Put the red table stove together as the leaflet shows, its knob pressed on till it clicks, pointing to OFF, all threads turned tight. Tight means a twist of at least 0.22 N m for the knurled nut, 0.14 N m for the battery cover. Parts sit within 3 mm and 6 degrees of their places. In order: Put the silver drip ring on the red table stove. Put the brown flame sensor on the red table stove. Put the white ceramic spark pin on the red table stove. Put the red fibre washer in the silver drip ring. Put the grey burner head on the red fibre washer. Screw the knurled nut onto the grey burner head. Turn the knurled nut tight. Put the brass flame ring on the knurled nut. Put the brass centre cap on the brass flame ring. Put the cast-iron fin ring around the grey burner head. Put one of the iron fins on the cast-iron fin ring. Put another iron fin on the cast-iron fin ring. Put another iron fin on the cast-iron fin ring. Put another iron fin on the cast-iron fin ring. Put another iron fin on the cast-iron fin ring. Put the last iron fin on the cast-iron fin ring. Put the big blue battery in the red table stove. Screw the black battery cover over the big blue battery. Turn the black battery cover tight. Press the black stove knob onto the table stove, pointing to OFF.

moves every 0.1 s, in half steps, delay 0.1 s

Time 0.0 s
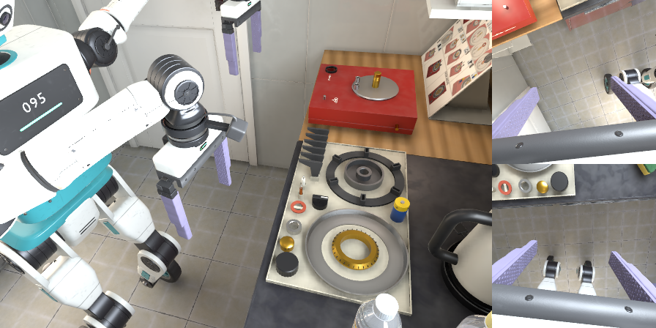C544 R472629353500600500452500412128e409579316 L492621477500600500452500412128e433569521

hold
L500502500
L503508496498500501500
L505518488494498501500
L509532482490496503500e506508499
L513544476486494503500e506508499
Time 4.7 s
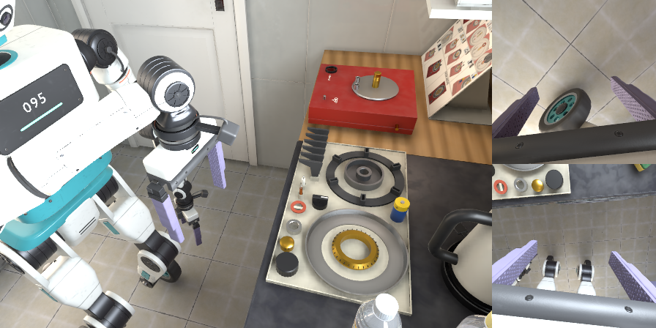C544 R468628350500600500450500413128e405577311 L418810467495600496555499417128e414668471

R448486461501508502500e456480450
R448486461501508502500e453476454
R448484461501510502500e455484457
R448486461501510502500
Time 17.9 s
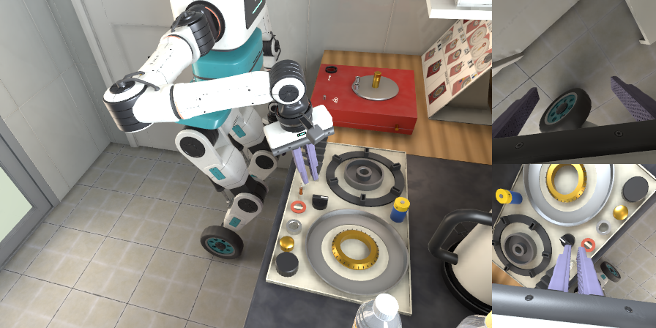C544 R525653383522597504404523485012e435594391 L514810594496600495570499428128e511667597

R480566418497534490500e470514512
R482566426497532490500
R489558445498522492500
R492548466498514496500
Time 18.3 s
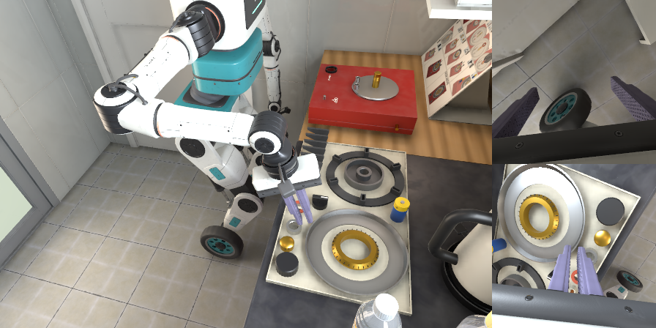C544 R521668365529596498405529509012e430596393 L514810594496600495570499428128e511667597

R497526486499506498500
hold
R500500500
hold
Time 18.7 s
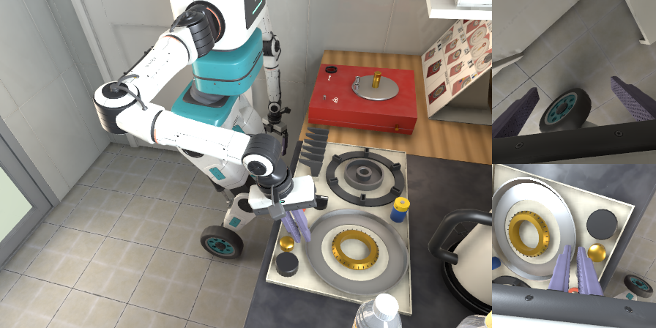C544 R520672362530595496406531512012e431596392 L514810594496600495570499428128e511667597

R500504500
R504518500
R511534499
R513538498
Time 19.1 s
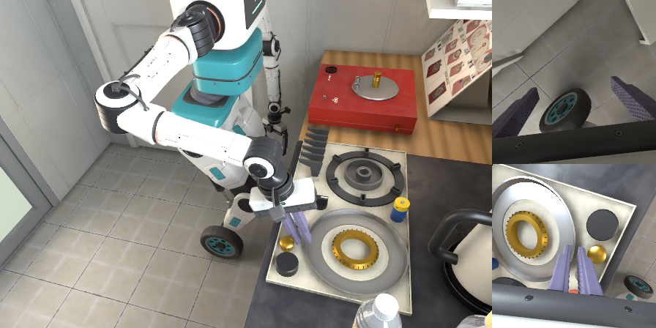C544 R521675362530595496406531512012e431596392 L514810594496600495570499428128e511667597

R511530499
R506516499
hold
hold
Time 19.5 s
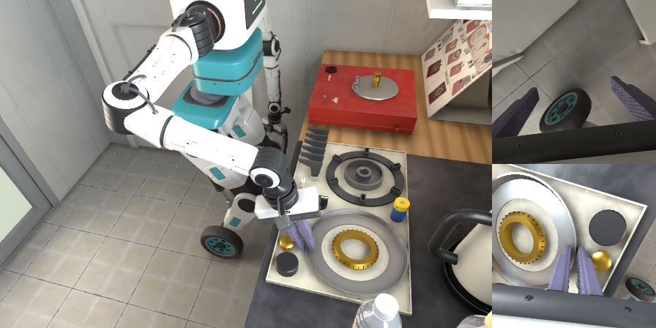C544 R523681362530595496406531512012e435595391 L514810594496600495570499428128e511667597

R500500500500502500488
hold
hold
hold
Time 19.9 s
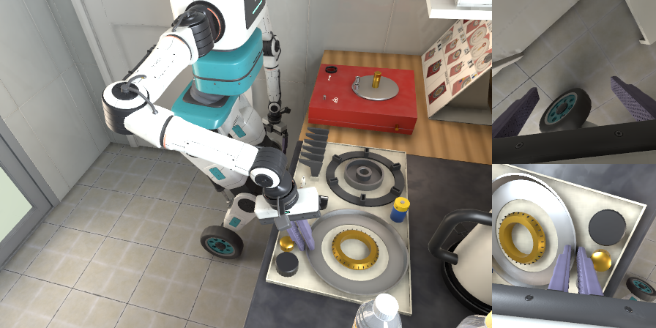C544 R523681362530595496406531513012e435595391 L514810594496600495570499428128e511667597

hold
hold
hold
hold
R501470506
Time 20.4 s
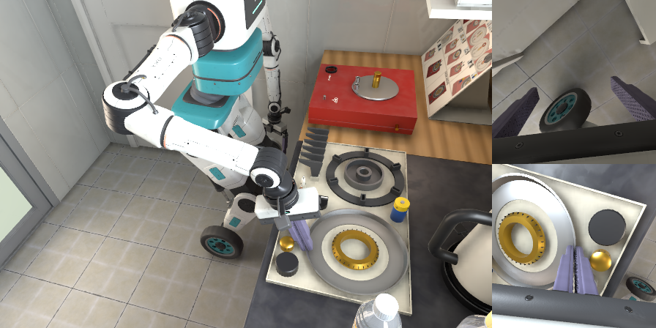C544 R523681362530595496406530513004e435595391 L514810594496600495570499428128e511667597

R504440513499498498500
R510424524
R513424536
R520442555
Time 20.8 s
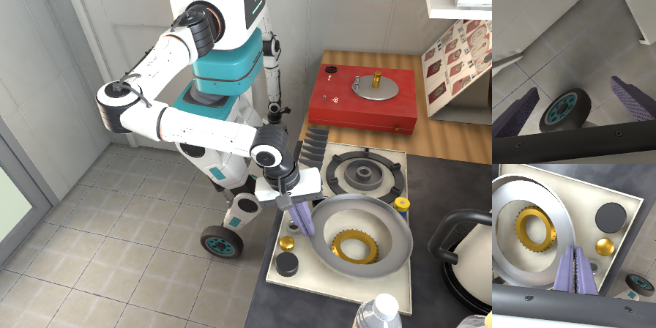C544 R524666367530595496406530513004e432595392 L514810594496600495570499428128e511667597

R524464573
R529476588
R533480600
R535480603
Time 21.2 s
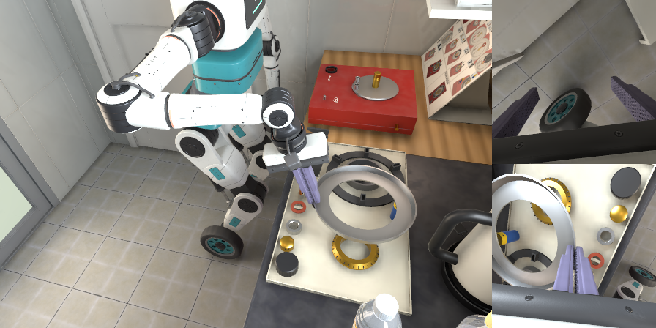C544 R529660383530595495406531513004e433595391 L514810594496600495570499428128e511667597

R535482603
R535482603
R535482603
R535482603e572478487
